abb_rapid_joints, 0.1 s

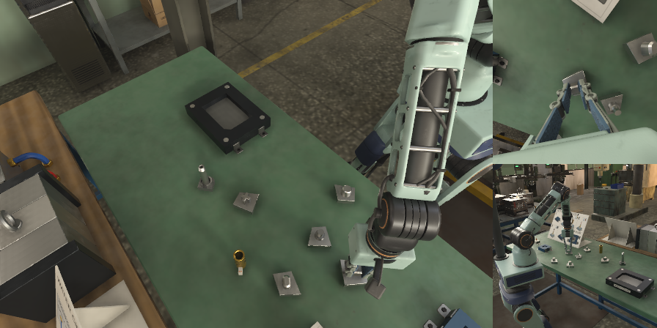R joints -9 48 34 98 -36 45 -2, 460 289 42, 0 0 -100, 89 -46 0, 21. Torso joints 405. Base. Camera 721 389 736, -16 -55 -82, -93 35 -6
MoveAbsJ [-9.2,48.2,34.3,98.0,-36.4,45.2,-1.6], vmax, fine, tool0;
g_MoveTo 20.9;
Set_torso [405.0];
Set_base [0.0,0.0,0.0];

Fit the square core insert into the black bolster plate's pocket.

MoveAbsJ [-8.1,45.6,35.7,98.4,-34.6,47.3,-2.6], vmax, fine, tool0;
g_MoveTo 11.3;
